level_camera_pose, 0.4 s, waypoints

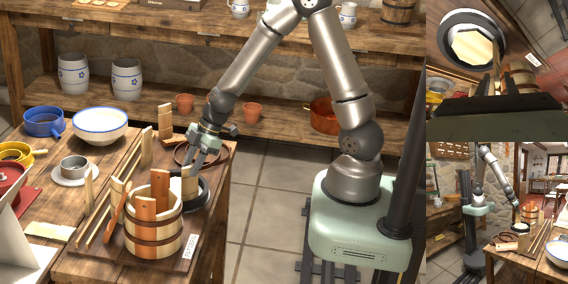R -29 895 1378, -38 89 -26, 55 -1 -83, 32. Base. Camera 1042, 2 50 86, 100 -4 0
R493724595462589474555499417032 B500500500

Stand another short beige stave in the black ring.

R495715597462589475559503420032
